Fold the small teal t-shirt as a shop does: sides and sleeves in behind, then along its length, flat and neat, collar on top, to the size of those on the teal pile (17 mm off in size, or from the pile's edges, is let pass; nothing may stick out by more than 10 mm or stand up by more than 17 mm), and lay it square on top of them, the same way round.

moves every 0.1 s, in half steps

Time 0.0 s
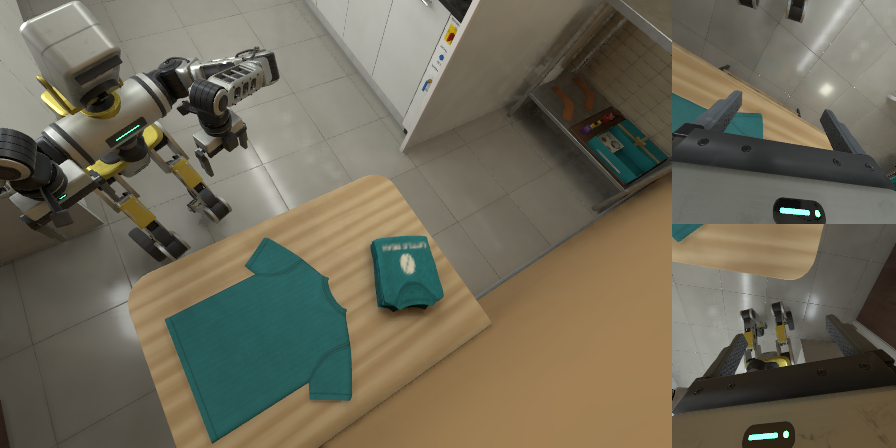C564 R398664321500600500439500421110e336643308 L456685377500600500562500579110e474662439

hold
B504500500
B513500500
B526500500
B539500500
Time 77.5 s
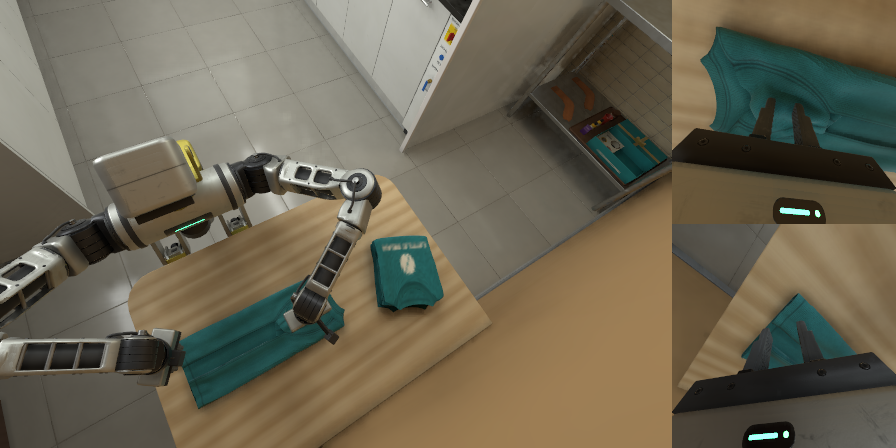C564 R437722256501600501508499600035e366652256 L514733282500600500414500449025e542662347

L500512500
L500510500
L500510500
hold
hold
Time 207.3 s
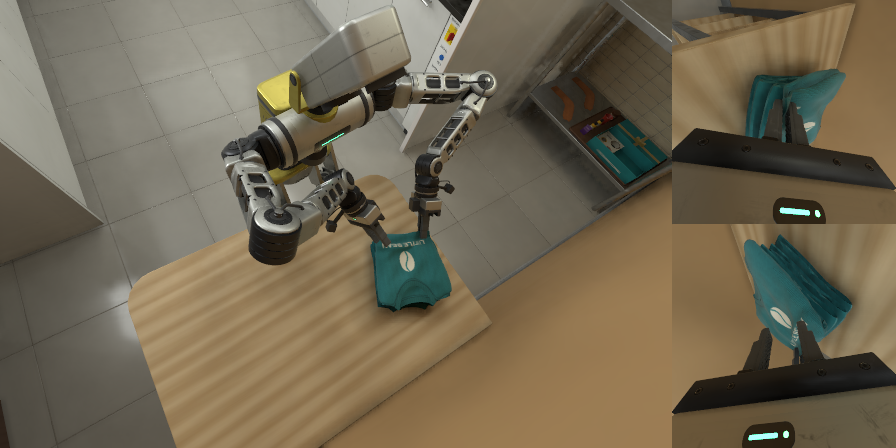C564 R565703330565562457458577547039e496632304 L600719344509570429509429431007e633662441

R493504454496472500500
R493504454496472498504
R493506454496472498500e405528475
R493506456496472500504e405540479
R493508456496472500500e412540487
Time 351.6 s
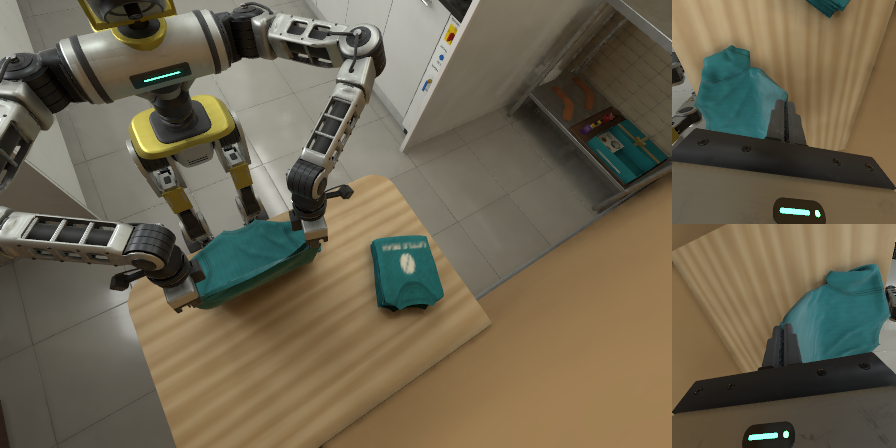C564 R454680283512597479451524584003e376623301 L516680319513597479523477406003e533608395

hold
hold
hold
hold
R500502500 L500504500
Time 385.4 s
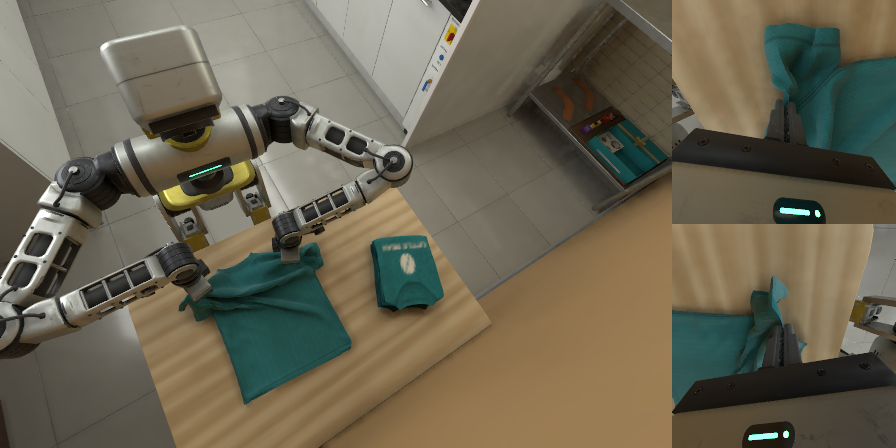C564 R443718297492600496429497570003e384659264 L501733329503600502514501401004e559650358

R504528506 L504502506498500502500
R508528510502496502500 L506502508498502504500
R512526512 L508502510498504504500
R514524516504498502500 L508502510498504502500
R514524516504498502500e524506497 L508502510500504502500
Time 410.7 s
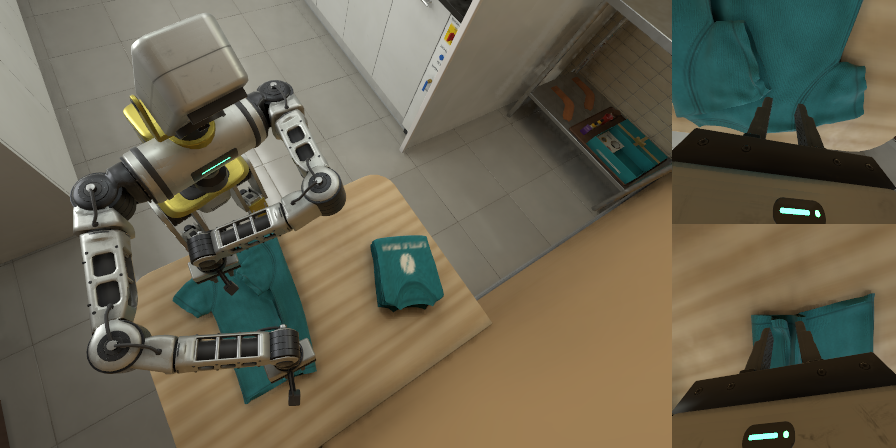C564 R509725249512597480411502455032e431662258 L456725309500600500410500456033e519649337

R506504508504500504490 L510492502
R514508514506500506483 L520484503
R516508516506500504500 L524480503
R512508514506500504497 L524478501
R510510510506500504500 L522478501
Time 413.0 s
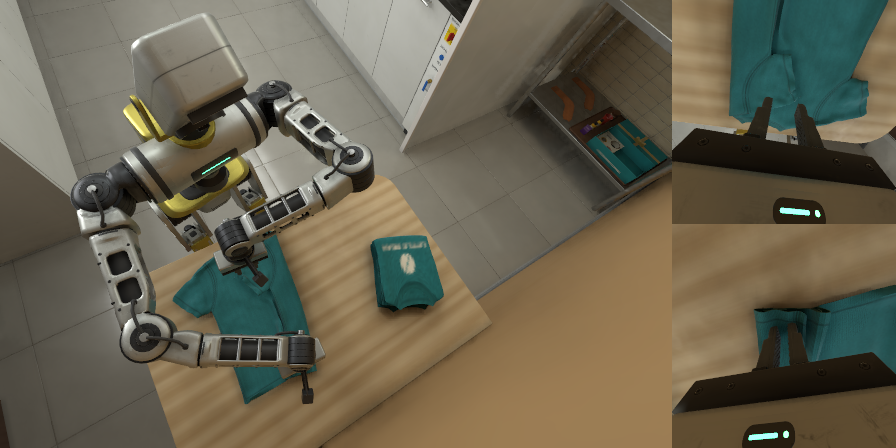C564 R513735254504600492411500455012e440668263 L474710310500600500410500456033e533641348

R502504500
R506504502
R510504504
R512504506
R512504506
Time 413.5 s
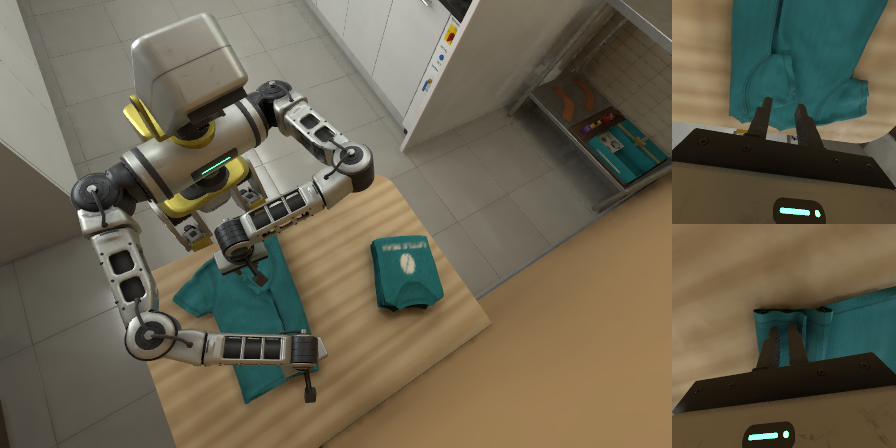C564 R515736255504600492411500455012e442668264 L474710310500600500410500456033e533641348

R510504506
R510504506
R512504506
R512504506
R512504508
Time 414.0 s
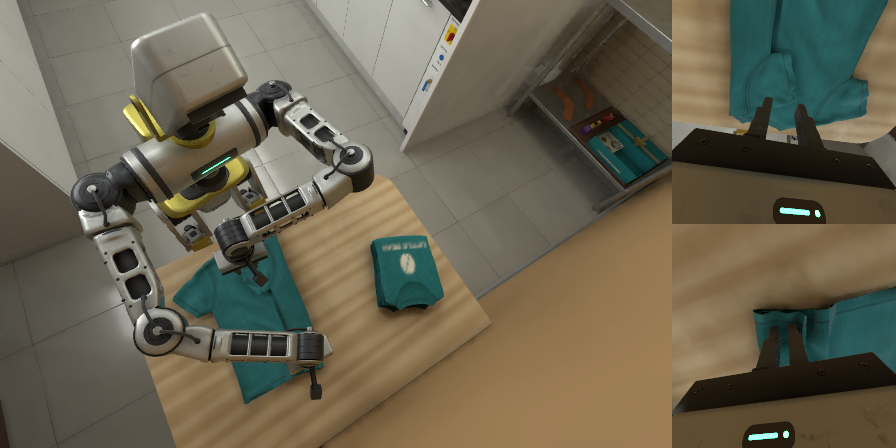C564 R518736256504600492411500455012e445669266 L474710311500600500410500456033e533641348

R512504508
R512502506
R512502506
R512504506
R510502506
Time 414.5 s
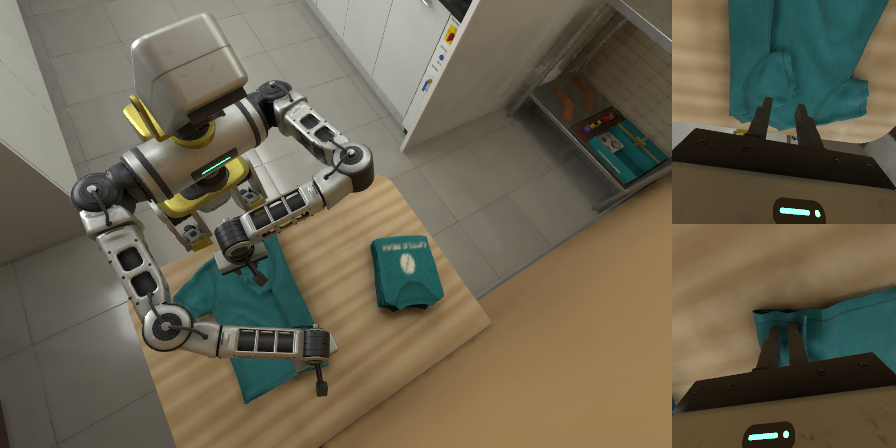C564 R521736258504600492410500455012e448669268 L474710311500600500410500456033e533641348

R512502508
R512502506
R506502504
hold
hold
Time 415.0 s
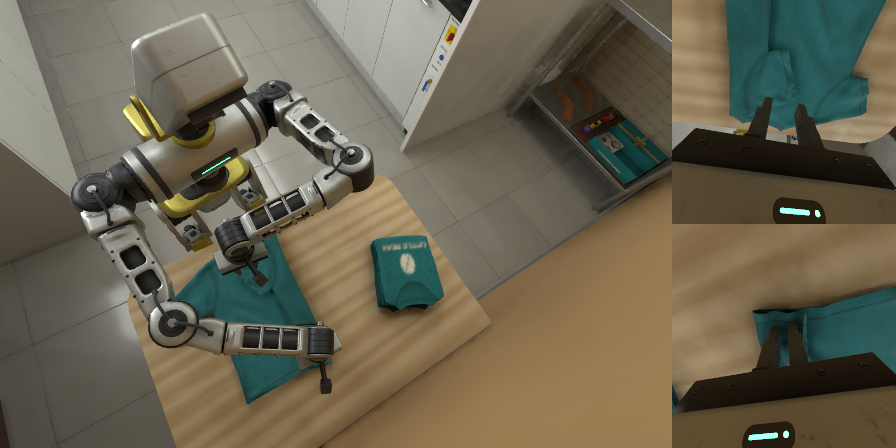C564 R523736259504600492411500455012e450669269 L474710310500600500410500456033e533641348

R500494500 L518496509500498502500
R500484500502500498500 L539490519
R502476500 L547486521498498500500
R500474500 L545488519498496498500
R498474500 L544490517
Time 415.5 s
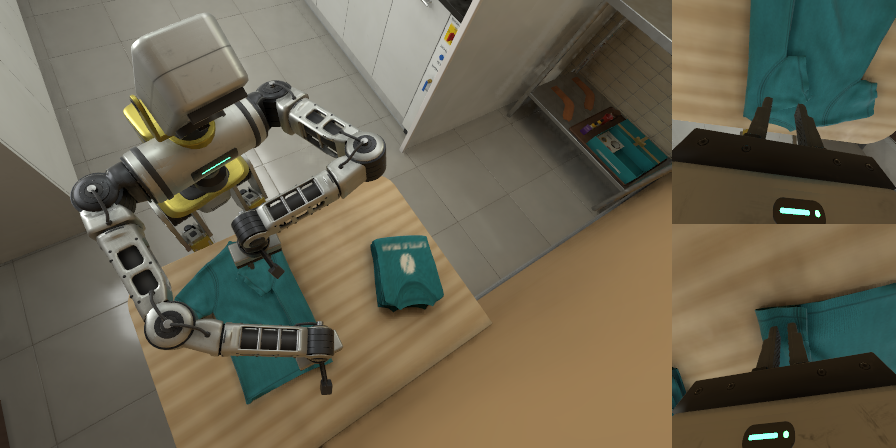C564 R523731259505600493411501455012e449667268 L483707315500600499412499453033e541639356

R496472498 L546490515500496498497
R486466496 L546490511498496498497
R472460493500498500503 L544492511498496498500
R454454489 L542496509498494500500
R438452488500496502500 L542498507498494500500
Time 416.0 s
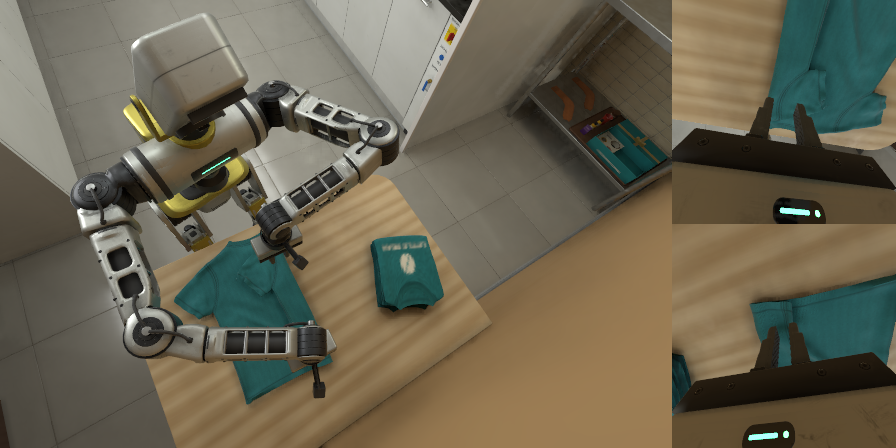C564 R517721257505600493411501454015e442661263 L495705318501600497414499450030e548639366

R426454488502496502500 L544500505500496498500
R422458490502494502505 L548500503500494498500
R424466492502494502500 L552500499498492498500e517496534
R430474498502494502500 L556500496496492498500
R436484506502492504500 L556500490496492498500
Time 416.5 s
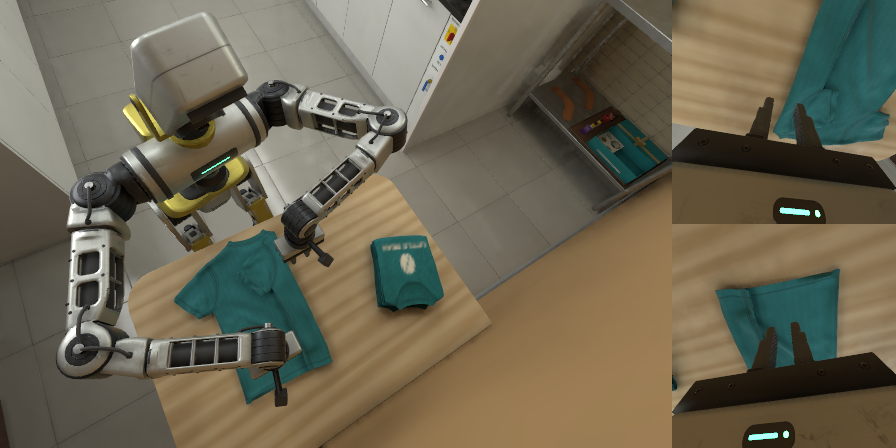C564 R496710255505600494414501450020e422656256 L509705318502600495417499445030e553639375

R440490512502492504500 L556500488498490498500
R440494516504492504500 L558500484498488498500
R439494520504490504504 L556500482496490500500
R439496526504488504500 L549500479496490500500
R441496530504488504500 L545500477496490498500
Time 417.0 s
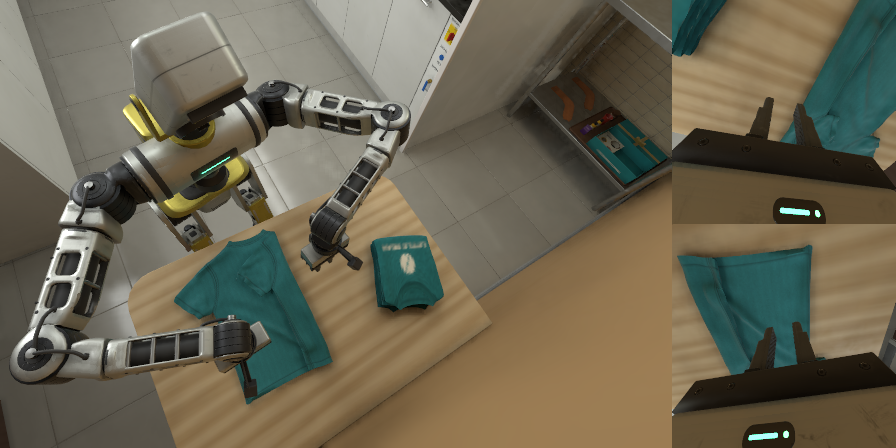C564 R480708260502600497419500442024e407656254 L524705313503600492423498437030e556641380

R445496532506488504500 L537500473498490498500
R449496531504488502500 L531500471498492498500
R457498533502488502500 L523500467496492498500
R465500535502490502503 L519500467496492498500
R473502535502490502500 L519502465498492500500
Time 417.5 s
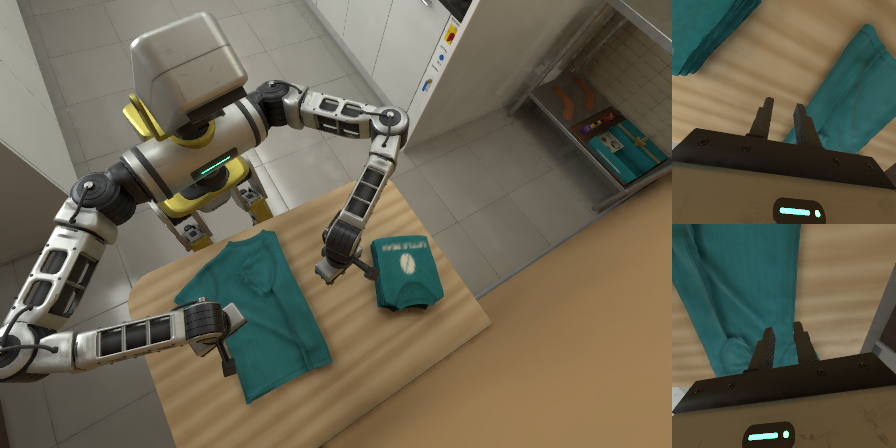C564 R467707269501600499426500433027e396656255 L532705305505599490428497431030e555642377

R479502535502490502500 L519504465498492500497
R483502533502492500500 L517504464496492498500
R483504533500492500500 L517504464496492498500
R483506533500490500500 L513506464496494500500
R487506534500490500500e496494500 L513508462496494500500
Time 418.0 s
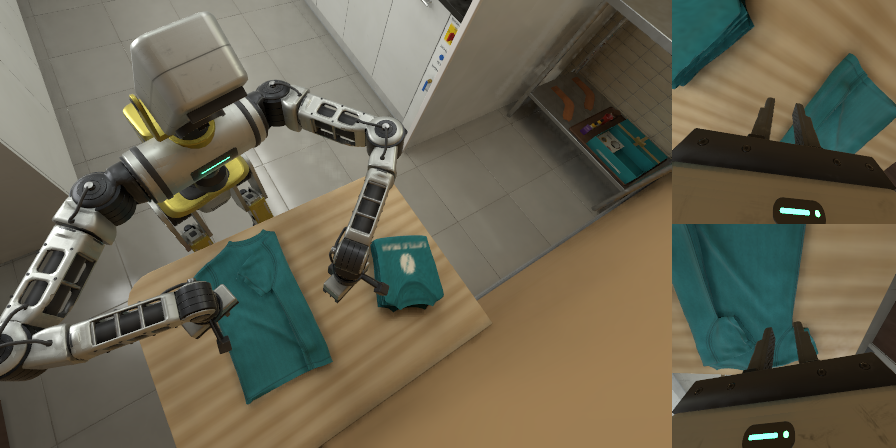C564 R461709279500600500432500427027e393657255 L537706295506599488433495426027e553644371

R491506534500492500500 L511508458496494498500
R493508534500492502500 L507508456496492498500
R497510534502492500500 L503508456498492500500
R501512534502492500500 L501508454498494500500
R505512536500492500500 L497510450496494498500
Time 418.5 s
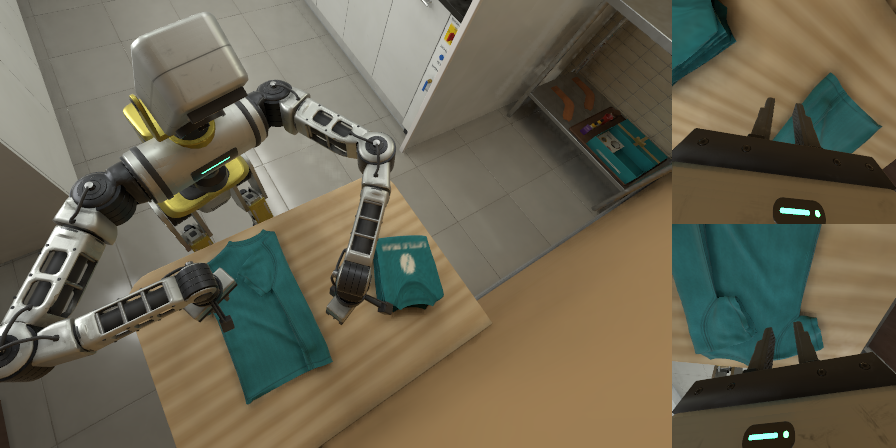C564 R460711288500600500438500421027e396657255 L539708283508599486438494422027e547647361

R507512536500494500500 L495510452496494498500
R505506522 L497506472
R502502506 L498500490
hold
R500500500 L500500500
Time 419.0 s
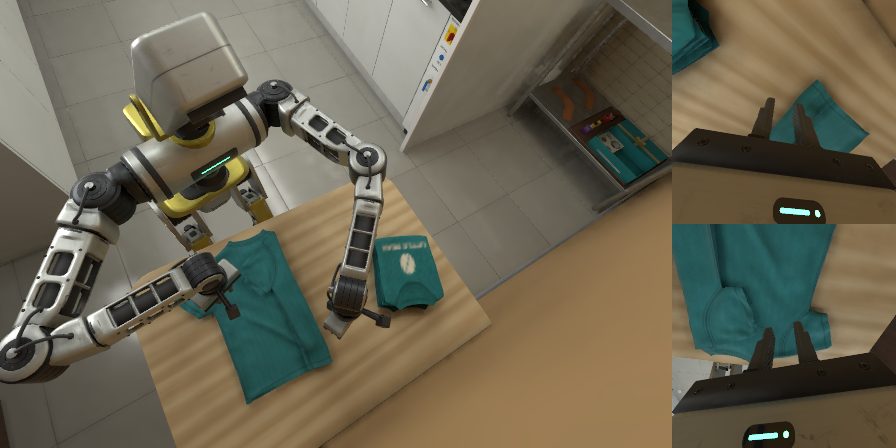C564 R461712293500600500440500420027e400657254 L538710276509598485440493420027e543649355

B500500499
B500500491
B500500477
L498500498 B500500461
B500500448
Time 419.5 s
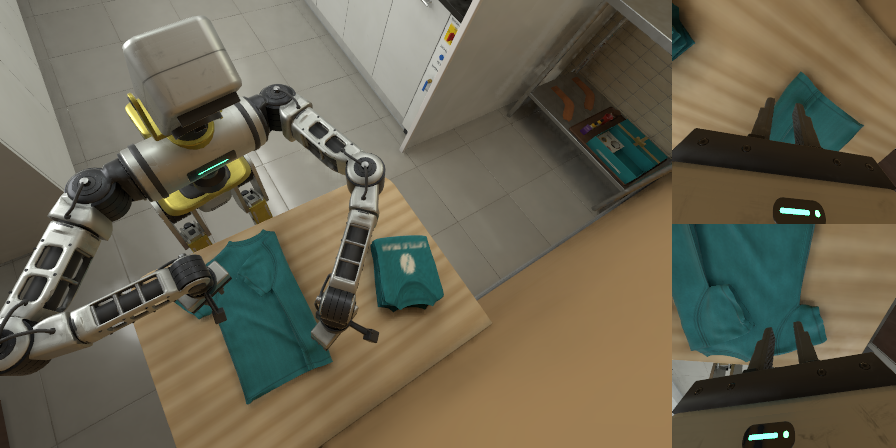C564 R454712292500600500433500425027e392657257 L529710268507598484434493426027e541649348

R498500500 B500500438
R498500500 L498500500 B500500433
B500500432
B500500436
B500500444
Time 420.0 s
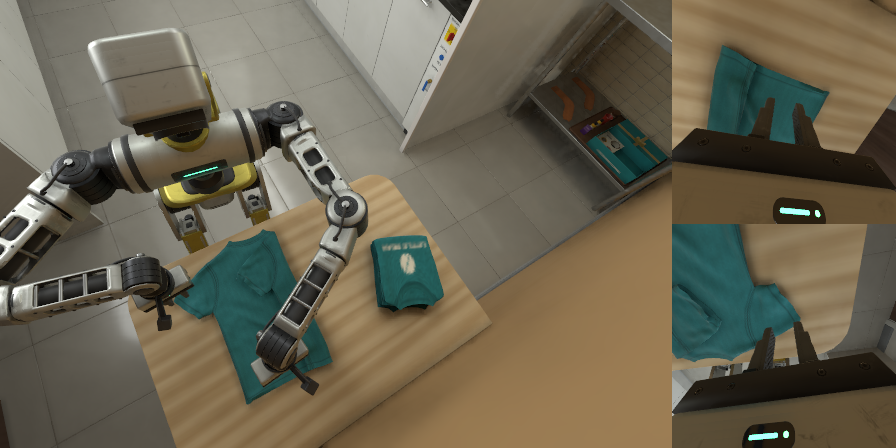C564 R432712290501600500417501444027e364657272 L499710249503598483417493444027e531649324

B500500456
B500500471
R502500500 B500500487
L504500500
R502500500
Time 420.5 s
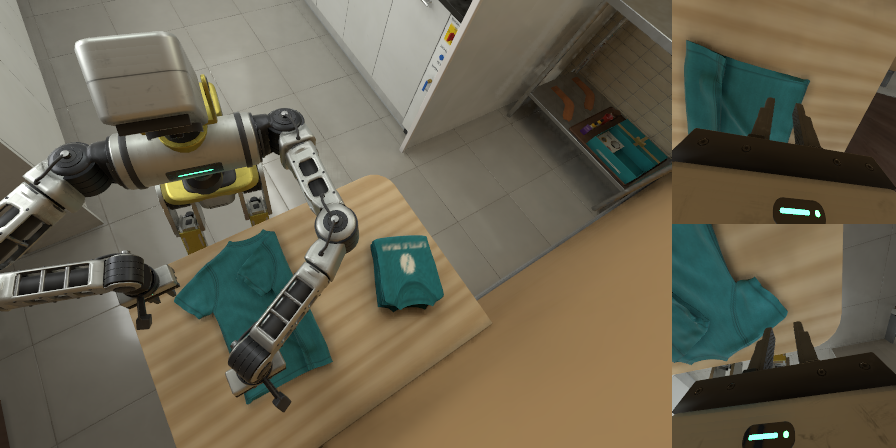C564 R426712291500600500413501450027e354657280 L490710244502598483413493451027e526649315

hold
hold
R500506500 L498508498
R500514502 L496514496500500498500
R500518502500502500500 L492520492500502498500
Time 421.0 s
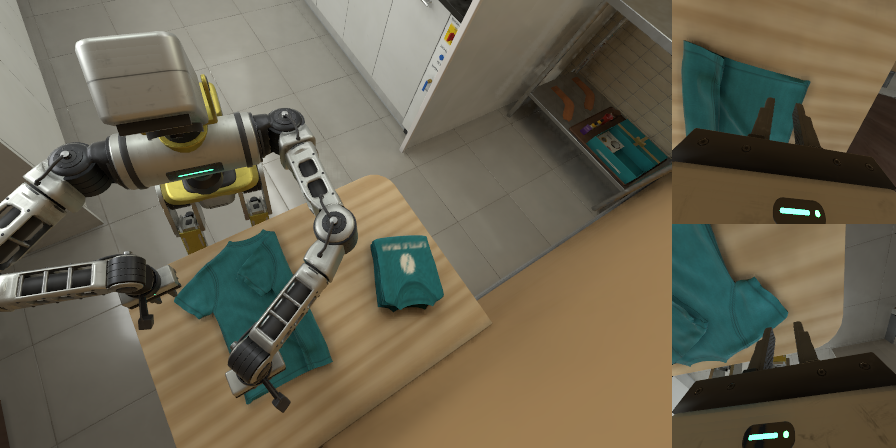C564 R426714291500600500413500451027e355658280 L489712244503598482413494451027e525649315

R500520502 L490522488500502498500
R500522504502502500500 L488526486
R500524504 L486528484502502496500
R500526504500502502500 L483528482
R500526504500502502500 L481528483500502496500
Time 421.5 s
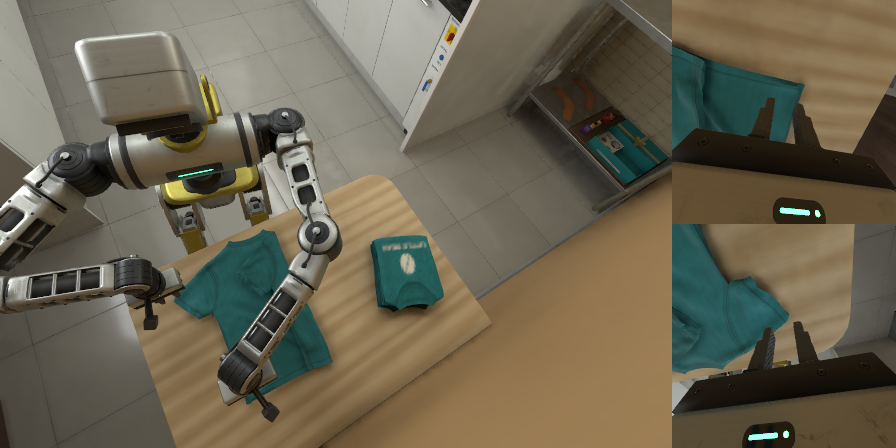C564 R426721292499600501412500452027e355661279 L485719240505599484412496452027e518654311

R500528504 L483530482
R500528502502502500500 L483530482500502498500
R500528502 L486532484500502496500
R500526502500502500500 L488530486500502496500
R500526504500502502500 L492528490500502498500
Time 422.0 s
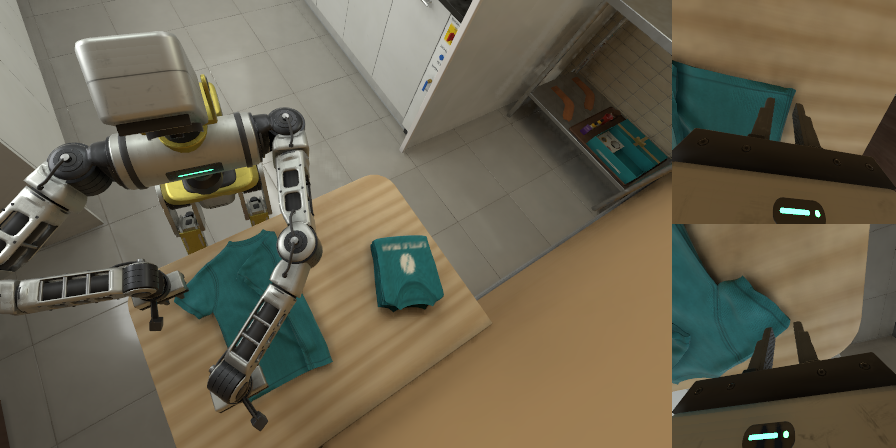C564 R426729293499600502411500454027e356665280 L481728235507598484411499454027e508660309

R500524502 L494528494500502498500
R500522500500502500500 L496526496
R500522502502502500500 L498522498500502498500
R500518500 L502520500500502496500
R500514500500502500500 L500518500
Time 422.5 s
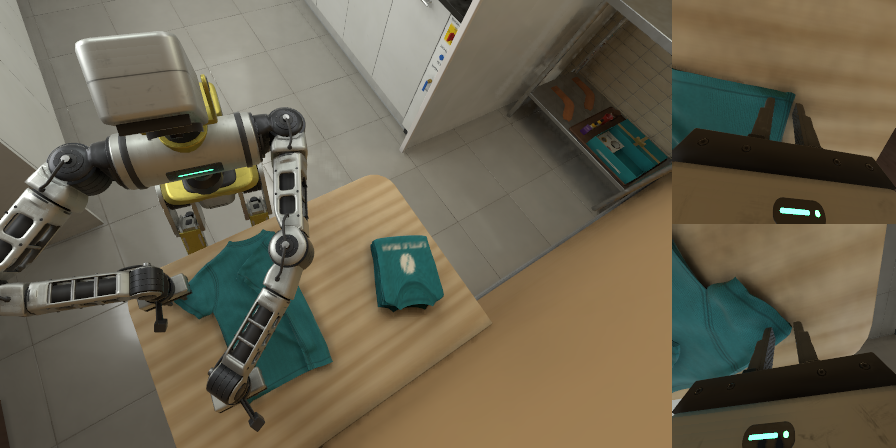C564 R426735293498600503411500455027e357668279 L480734235510598484410501456027e503664308

R500508500
hold
L502500500
hold
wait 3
R500504500 L500504500
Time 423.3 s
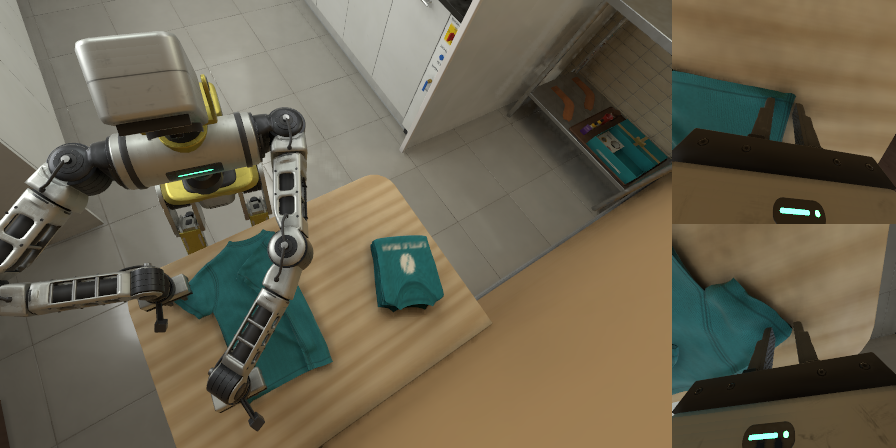C564 R426735293498600503410500456027e357669280 L480735235510598484410501456027e503665308

R500506500
R498506500 L500504500
R498504500
R500504500 L500504500
R500506502
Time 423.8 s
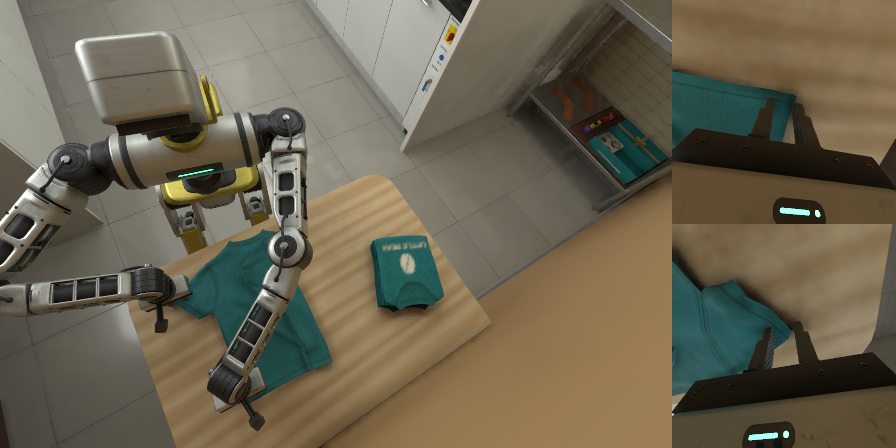C564 R426736293498600503410500456027e357670280 L481736235510598484410501456027e502666309

R500506502 L500502498
L500502498
hold
hold
R500506500500500502497 L500500500500500500496
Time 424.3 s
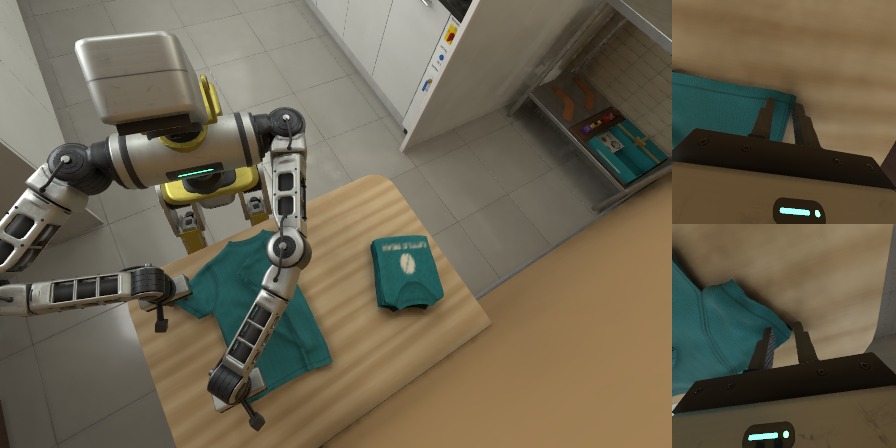C564 R426736293499600503410500456027e357670280 L481736235510598484410501456027e502666309

R502506502 L502502500
R502506502502500500495 L506504500500500500495
R504506504 L506504502
R504504504500500502497 L506506502500500500495
L506506502
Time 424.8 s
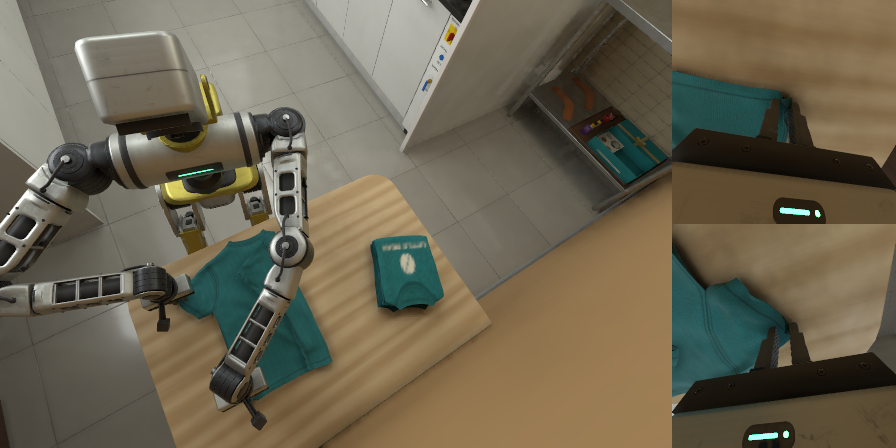C564 R427736294498600503410500456016e358670279 L482736235509598483410501456015e503666309

R502504502500500500496 L504506502500500500497
R504504502 L504506502
R504504502500500502497 L504506502500500500497
R504504502 L506506502
R504506502502500500495 L506508502502500500495
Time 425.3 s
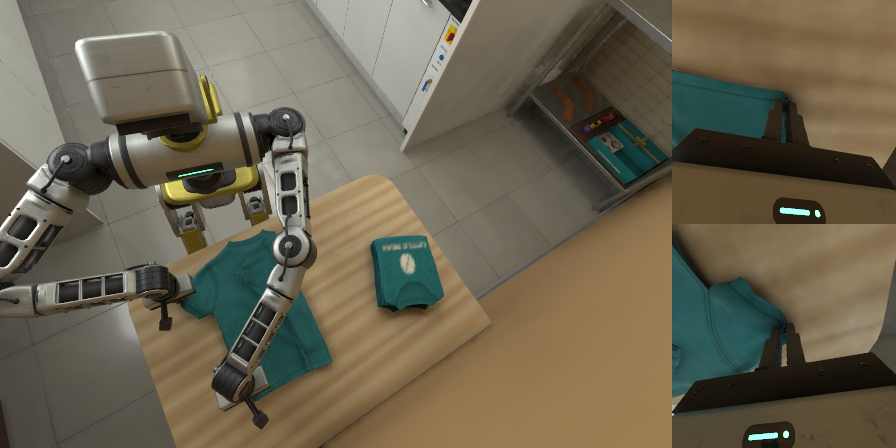C564 R428736294498600502410499456002e359670279 L482736235509598483410501456004e505666309

R504504502 L506508502
R502504502 L504506504
hold
R502504502 L504508502
L502508500
